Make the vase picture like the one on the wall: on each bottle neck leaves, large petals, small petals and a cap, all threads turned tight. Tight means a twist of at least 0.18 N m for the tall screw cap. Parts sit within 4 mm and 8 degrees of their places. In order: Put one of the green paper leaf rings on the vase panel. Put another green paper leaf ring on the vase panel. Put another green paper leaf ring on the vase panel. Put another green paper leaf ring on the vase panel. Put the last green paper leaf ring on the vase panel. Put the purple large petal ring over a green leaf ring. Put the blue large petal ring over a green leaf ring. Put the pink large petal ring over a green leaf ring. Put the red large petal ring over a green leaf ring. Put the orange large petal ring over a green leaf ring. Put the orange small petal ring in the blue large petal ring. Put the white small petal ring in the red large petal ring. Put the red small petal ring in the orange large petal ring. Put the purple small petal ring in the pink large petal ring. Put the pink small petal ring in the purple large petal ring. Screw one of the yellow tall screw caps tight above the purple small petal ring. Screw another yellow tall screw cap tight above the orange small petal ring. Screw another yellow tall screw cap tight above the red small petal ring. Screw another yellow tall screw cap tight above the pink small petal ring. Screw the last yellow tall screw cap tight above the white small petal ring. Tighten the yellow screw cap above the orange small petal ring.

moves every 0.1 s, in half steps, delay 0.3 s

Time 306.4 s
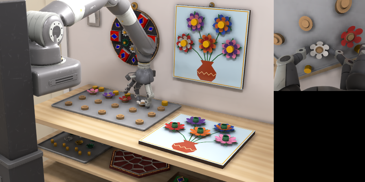C519 R510676723498600503451497587063t500455676i530625657m500542678r470625657e469540662

Rt500505500m500495500
Rt500505500m500495500
Rt500505500m500495500
Rt500501500m500499500
R500498500t500501500i500497503m500496499r500497503
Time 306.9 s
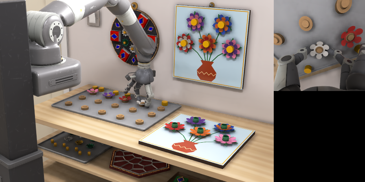C519 R510676723498600503451497587054t500460676i530625657m500537678r470625657e469540662

R500492500i500494505r500495505
R500486500t500503499i500493506m500495499
R501472498i500494505
R502458494i500495504r500498501
R509446480
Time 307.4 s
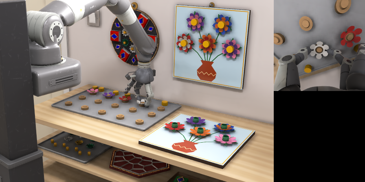C519 R510675723498600503451497587052t500461676i530621660m500536678r470621660e469539662

R515442461t500502500r500497502
R525454437r500496503
R531470420499498502500
R536484411e525458462
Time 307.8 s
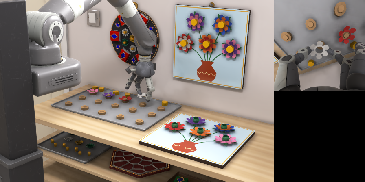C519 R511665720499600503451496587051t500462676i530615665m500536678r470618662e469531659

R537494409
R537500409
R537500409
R537500409498498499500
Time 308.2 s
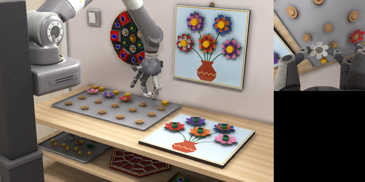C519 R519659702498600503450496586051t500461676i530615665m500535678r470615665e473519651

R537500409
R537500409
R537500409
R537502409499498502500
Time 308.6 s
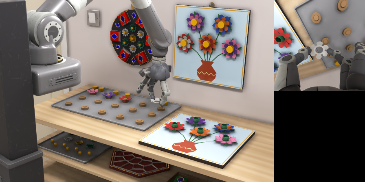C519 R527659681498600503449496586050t500461676i530615665m500535678r470615665e480513641

R536504411
R534508418
R528516429e523504468
R520524448
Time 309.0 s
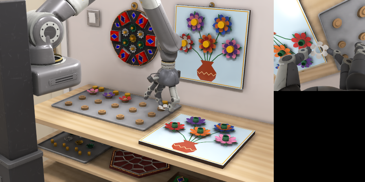C519 R535660661498600503448496585050t500462676i530615665m500535678r470615665e488510629

R513526466500498500500
R508524482
R503518492
R501510498
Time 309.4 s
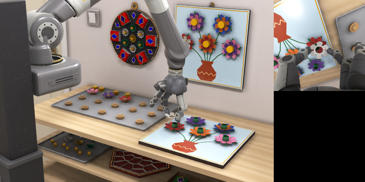C519 R540664647497600503448496585050t500462676i530615665m500535678r470615665e494511621

hold
hold
hold
R503502503
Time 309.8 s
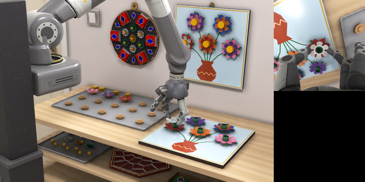C519 R541667645497600503447496585050t500462676i530615665m500535678r470615665e497514620

R506506506
R506508506
R504508506
R503506503
R504506501
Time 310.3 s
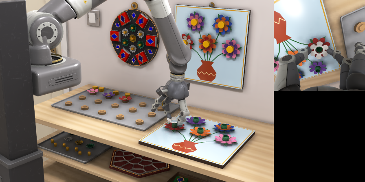C519 R542668646497600503447496585050t500462676i530615665m500535678r470615665e497514620

R502508501
R500508500
hold
R498502499
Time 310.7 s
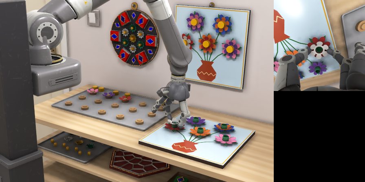C519 R543670646497600503447496585050t500462676i530615665m500535678r470615665e498516621

hold
R500500500
Rm500498500
Rt500501500m500499500
Rt500499500m500501500
Rt500497500m500502500
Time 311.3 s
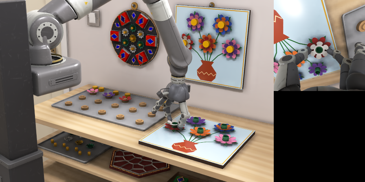C519 R543671647497600503447496585050t500462676i530615665m500535678r470615665e499517621

Rt500496500m500503500
Rt500495500m500504500
Rt500493500i500505496m500508500r500505496
Ri500507494r500507494
Ri500507494r500508494
Ri500505496r500506496
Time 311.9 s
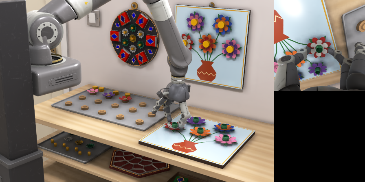C519 R543671647497600503447496585058t500457676i530615665m500539678r470615665e499517621

Ri500503497
R500492500i500502498r500501499
R500482500
R497470501r500502498
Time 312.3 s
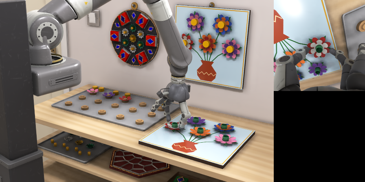C519 R543671647497600503447496585068t500453676i530623658m500545678r470624658e499517621

R495458509
R483458532498492499500
R467466554498484499500r500503497
R455482571500478500500
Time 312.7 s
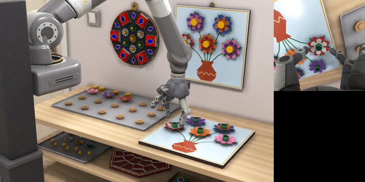C519 R542666647498600503447496585068t500453676i530624657m500545678r470623659e497514620

R450492580500474500500
R449498582500472500500e467504548
R451500583500470500500
R451502583500470500500
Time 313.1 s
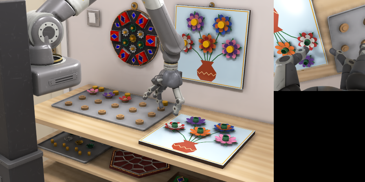C519 R535659660498600503436496577069t500453676i530624657m500545678r470622659e491509625

R452500581500470500500
R450500580500470500500
R449500582501470498500
R449500582501470498500
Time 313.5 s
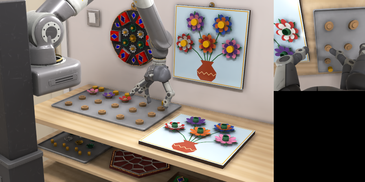C519 R524659678497600502420497560069t500453676i530624657m500545678r470622659e484511635

R449498582500470500500
R450498580500472500500
R449500582500472500500
R451500583502470501500
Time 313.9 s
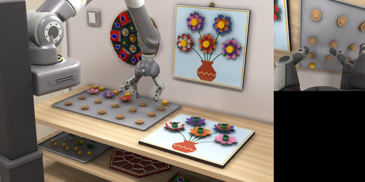C519 R512659697498600501408498540069t500453676i530624657m500545678r470622659e478514643

R452502581502470501500e473530537
R452502581500470500500
R450506580500470500500
R454514573502472501500
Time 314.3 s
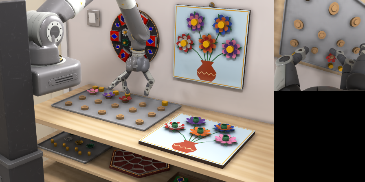C519 R501659715497600500402497518069t500453676i530624657m500545678r470622659e473519651

R463522561502472501500
R475530542502470501500
R484532528502472501500
R494528513500478500500
